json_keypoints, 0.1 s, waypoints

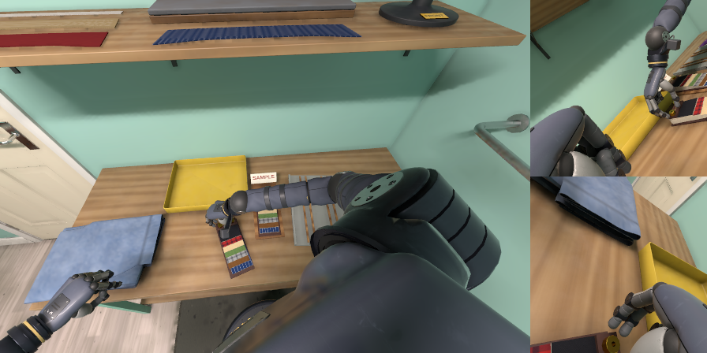R 479 -148 52, 0 -1 -100, 85 53 0, 33, tips 15 23 124, 24 71 125, 6 71 125, -10 40 64, -22 40 56. L 451 176 190, 18 -46 -87, -30 81 -50, 0, tips 21 -44 80, 18 -48 125, 6 -44 75, -10 -40 66, -22 -38 60. Base. Head -42 52. Camera 106 -51 795, 46 -41 -79, -67 -74 0
{"right": {"points": [479.0, -146.4, 171.7, 456.8, -161.7, 51.8, 501.4, -133.5, 51.6], "thumb": [15.2, 23.0, 124.3], "index": [24.0, 70.9, 125.5], "middle": [6.2, 70.7, 125.4], "ring": [-9.8, 40.2, 63.8], "little": [-21.9, 40.3, 56.4]}, "left": {"points": [429.8, 231.7, 294.5, 448.1, 184.3, 185.3, 454.2, 168.1, 195.2], "thumb": [21.5, -44.4, 80.2], "index": [17.5, -47.9, 124.6], "middle": [6.4, -43.8, 74.6], "ring": [-10.3, -40.3, 66.0], "little": [-22.0, -38.5, 60.1]}, "base": [0.0, 0.0, 0.000], "head": [-0.735, 0.906]}

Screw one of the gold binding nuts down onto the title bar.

{"right": {"points": [480.5, -148.4, 172.9, 462.7, -169.1, 53.0, 497.5, -128.6, 52.7], "thumb": [15.3, 23.0, 124.3], "index": [24.1, 69.8, 125.5], "middle": [6.2, 70.5, 125.5], "ring": [-9.8, 40.4, 65.5], "little": [-21.5, 40.0, 58.4]}, "left": {"points": [430.6, 231.3, 295.2, 448.4, 184.7, 185.6, 454.4, 168.3, 195.4], "thumb": [21.4, -44.3, 80.2], "index": [17.5, -48.0, 124.7], "middle": [6.6, -43.7, 74.3], "ring": [-10.0, -39.6, 66.7], "little": [-22.6, -38.5, 61.0]}, "base": [-0.1, -0.1, 0.000], "head": [-0.723, 0.903]}
